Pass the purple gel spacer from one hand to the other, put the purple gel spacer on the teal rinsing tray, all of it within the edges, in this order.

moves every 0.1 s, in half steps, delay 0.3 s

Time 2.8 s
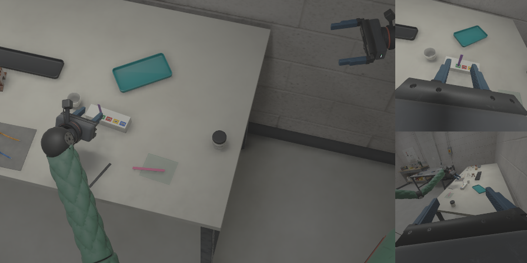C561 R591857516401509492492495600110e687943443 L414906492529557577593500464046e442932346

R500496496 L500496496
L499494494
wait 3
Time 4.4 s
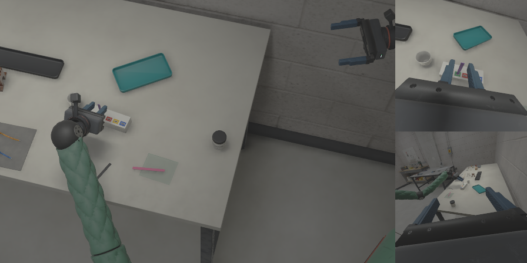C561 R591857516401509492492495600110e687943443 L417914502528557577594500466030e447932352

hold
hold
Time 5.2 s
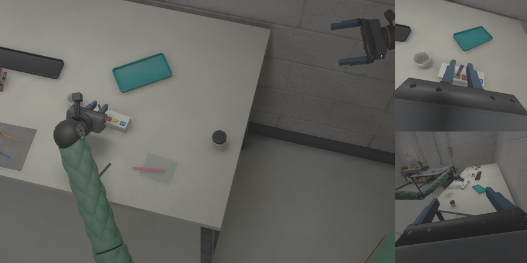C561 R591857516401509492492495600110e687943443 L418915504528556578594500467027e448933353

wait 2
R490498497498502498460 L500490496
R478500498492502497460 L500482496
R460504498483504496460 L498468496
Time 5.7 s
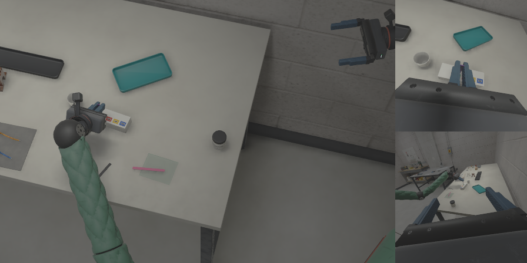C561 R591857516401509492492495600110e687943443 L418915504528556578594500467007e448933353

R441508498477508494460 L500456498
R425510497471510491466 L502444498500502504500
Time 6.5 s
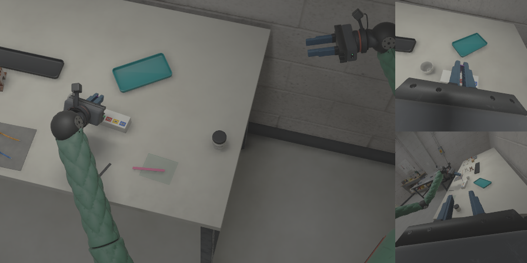C561 R572861516401516497501521598036e684939449 L419903503528556578593504464007e445927356

R409514497465512487500e435488534 L528460501513522531500
R407514497465512489500 L528462501513522531500
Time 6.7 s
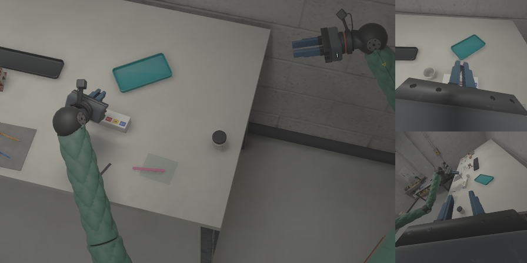C561 R562863516402520499506534594036e681937453 L421898504527556578591513459007e443925355

R409514497465512489500 L526464499511522529500
R409516495463512490500 L526468497511520527500
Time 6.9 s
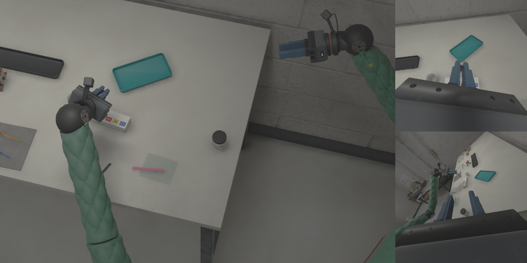C561 R550866516403525500513548587036e676935456 L425894504528556578583526452007e443924356

R409514495463512488500 L522470498508516523500
R407516495465512487500e412492527 L514478499506512516500
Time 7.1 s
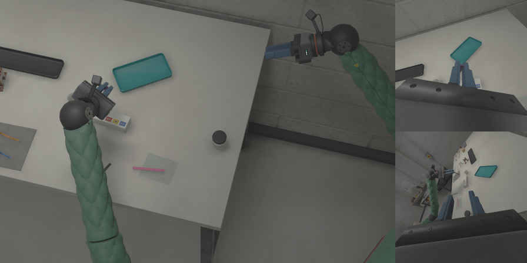C561 R540868516404529501518559579036e670934459 L428890505528556578576538447007e442922356

R409514497465512487500e410492523 L508484497505506508500
R409516495465512489500e409492517
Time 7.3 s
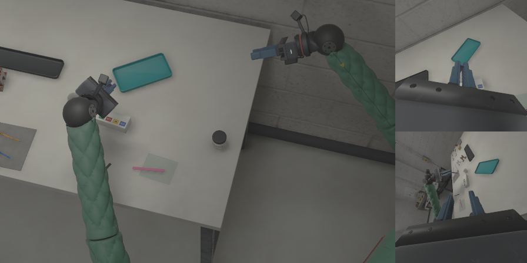C561 R531870516405533501524568570036e663932462 L430887505528556578567547443007e441920356

R411514495465512489500e409490515
R411514495465512489500e407490513
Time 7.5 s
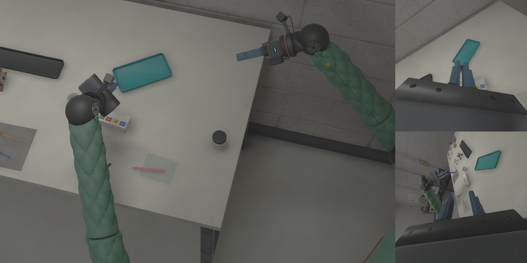C561 R521871516407537500530575559036e655931465 L432885505528556578562552441007e440919357

R411514497465514489500e409486511
R411512495465512489500e406484507
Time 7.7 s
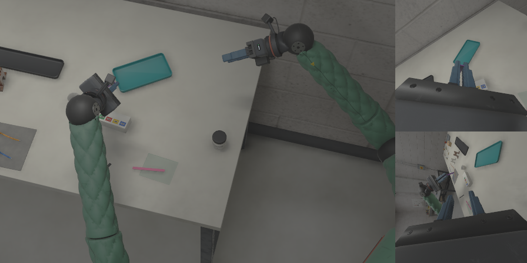C561 R514873516408540499534580550036e646930467 L432884505528555579560554441007e440920356

R411514495465512487500e404482503 L502496498
R411514495465512487500
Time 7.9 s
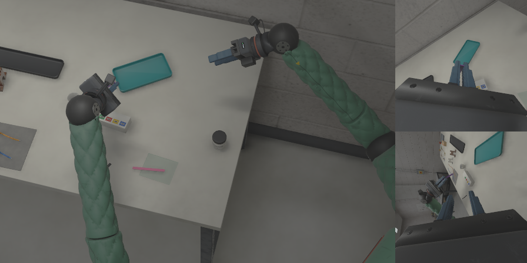C561 R502876516410544497541585534036e637929468 L432884505528555579561554441007e440920356

R411514495465512489500
R409514493465512489500
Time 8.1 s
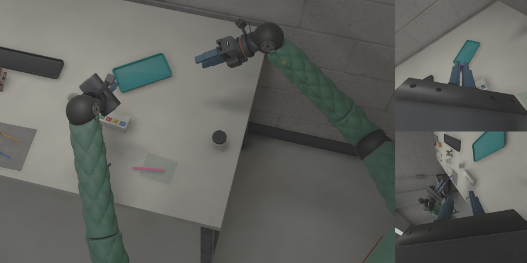C561 R492877515412547495545587521036e628927469 L432884505528555579561554441007e440919356

R411512495467512489500
R409512495465512489500
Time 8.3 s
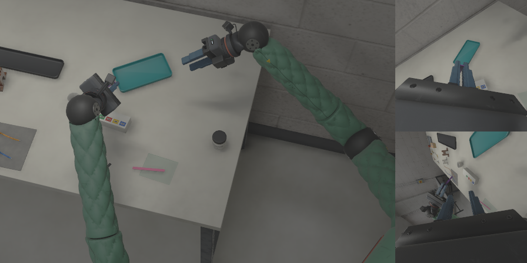C561 R483879515414550492550586508036e619925469 L433884505528555579561554441007e440919357

R409514495465512487500
R411514495465514487500e400470484
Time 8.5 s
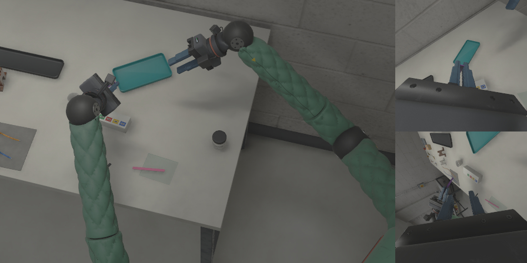C561 R473881515416552488553584494036e610923469 L432884505528555579561554441007e440919356

R415512494465514489500
R415516492465512491500 L502496498
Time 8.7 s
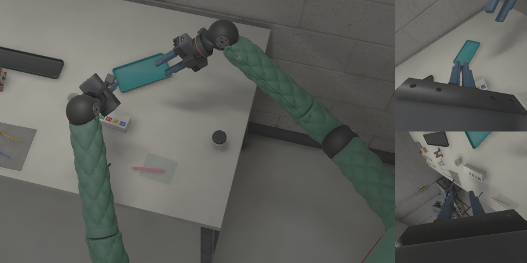C561 R464883514417554485556581482036e602920469 L432884505528555579561554441007e440919356

R421514492469510491500
R431518489471510491500 L502496498
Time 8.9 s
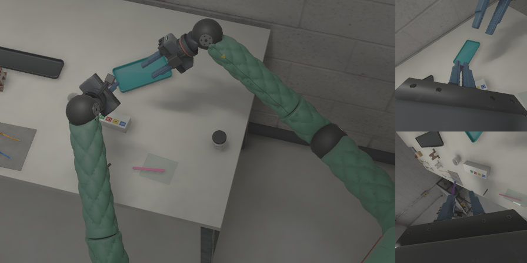C561 R454885514419556481559574468036e592917467 L432884505528555579561554441007e440920356

R449516489477510492500
R469514491485506495500
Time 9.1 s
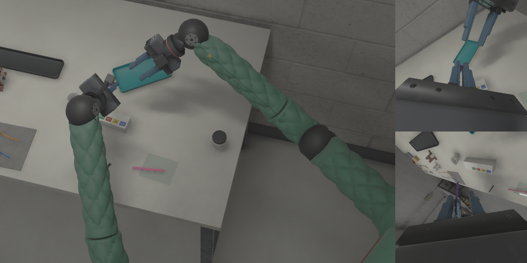C561 R445887513420556477560567457036e583914465 L432884505528555579561554441007e440920357

R483506494492504499500
hold
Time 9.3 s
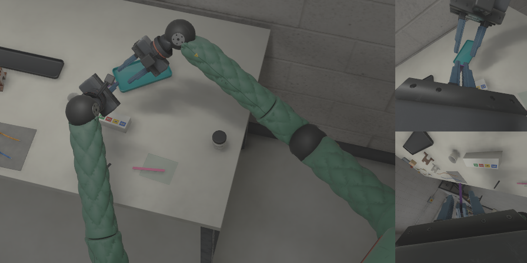C561 R438888513421556474561562450036e576910464 L432884505528555579561554441007e440920356

hold
R502496500500500500500
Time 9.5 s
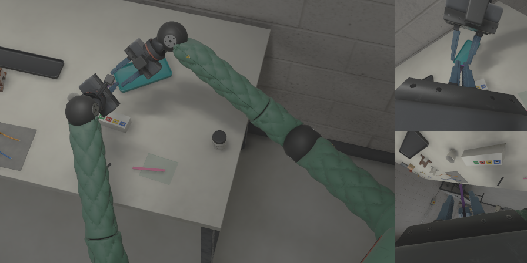C561 R432891511422556472561555443036e573909462 L432884505528555579561553441007e440920356

hold
hold
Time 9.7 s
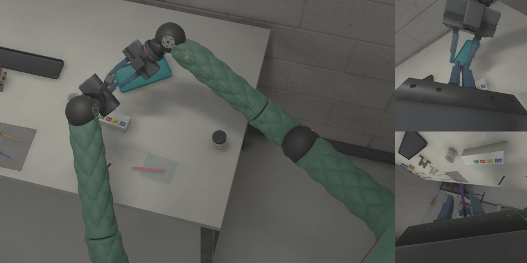C561 R431892511422556472560554441036e572909462 L432884505528555579561554441007e440920356

hold
hold
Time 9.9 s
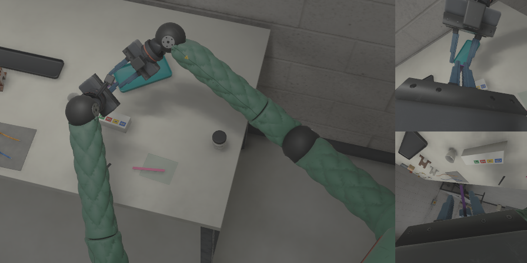C561 R431892511422556472560554441036e572909462 L432884505528555579561554441007e440920356

R506494499
R508492499 L508494501
R508492499 L508494503
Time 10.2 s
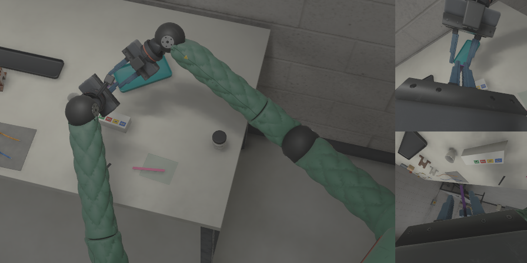C561 R431892511422556472560554441036e572909462 L432884505528555579561553441007e440920356

hold
hold
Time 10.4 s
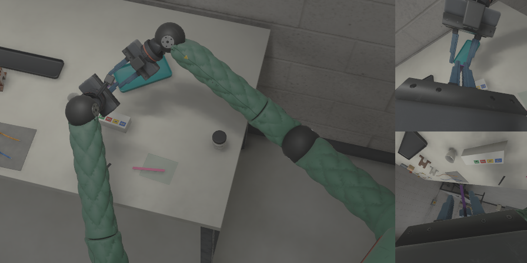C561 R431892511422556472560554441036e572909462 L432884505528555579561553441007e440920356

R502498498500500500490
R496502496
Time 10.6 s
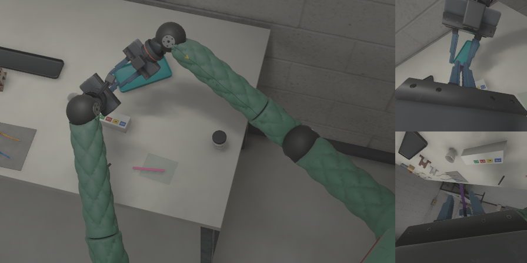C561 R432891511422556472560554441036e572909462 L433884505528555579561554441007e440920357

R487510495
R475520490
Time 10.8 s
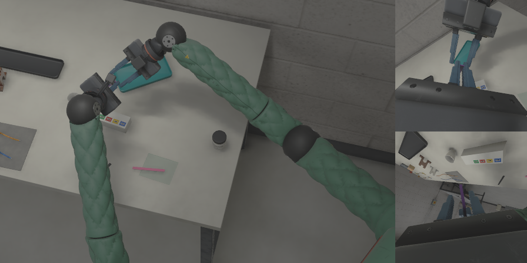C561 R432891511422556472560554441036e572909462 L433884505528555579561554441007e440919357

R467526489
R471524489
